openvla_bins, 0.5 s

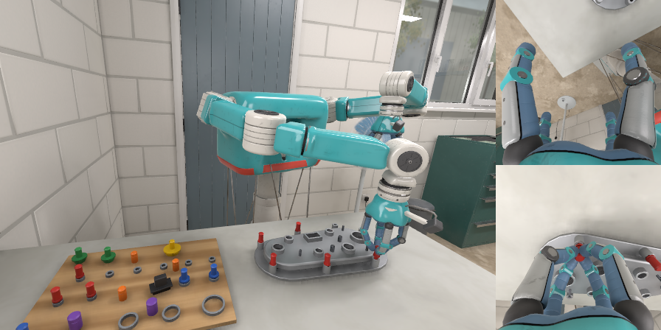R 298 187 539, -6 95 30, -93 -16 33, 6, tips 0 -8 122, 11 0 122, 0 11 123, -8 0 123. L 410 -23 726, -4 96 27, -86 11 -49, 126, tips 0 73 123, 73 0 123, 0 -73 123, -73 0 123. Base. Camera 1253, 4 -96 -27

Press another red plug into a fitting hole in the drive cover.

126 139 131 129 128 129 0 128 132 125 121 128 121 128 123 121 134 128 121 128 128 128 128 128 128 255 128 128 128 128 128 128 128 128 128 128 128 128 128 128 128
